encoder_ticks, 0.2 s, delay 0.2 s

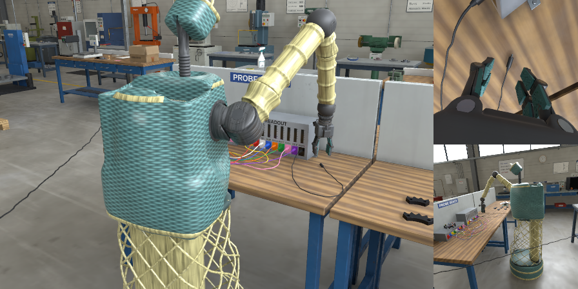R joints 136 19 -2 106 -19 -27 -30, 727 -372 91, 7 5 -100, 52 -86 0, 56. Torso joints 701. Base. Camera -1195 -770 774, 84 44 -32, 45 -89 -2
3596,2265,2020,3249,1833,1745,1707,56,701,0,0,2048

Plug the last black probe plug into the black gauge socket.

3572,2275,2022,3244,1821,1764,1690,56,701,0,0,2048
